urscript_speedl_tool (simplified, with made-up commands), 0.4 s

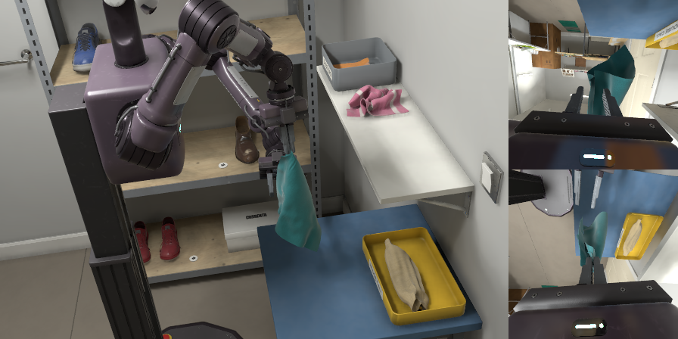R 14 811 1253, 8 97 -23, 96 -1 29, 2. L -19 998 1326, 1 18 -98, 100 0 1, 36. Base. Camera 1207, -5 57 82, 100 9 0

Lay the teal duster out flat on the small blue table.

right: speedl(in_tool([0.000, 0.000, 0.000, 0.00, 0.00, 0.00]), a=5)
right: rq_move(255)
left: speedl(in_tool([-0.008, -0.007, 0.084, 0.00, 0.00, 0.00]), a=5)
left: rq_move(178)
set_base([0.000, 0.000, 0.000])
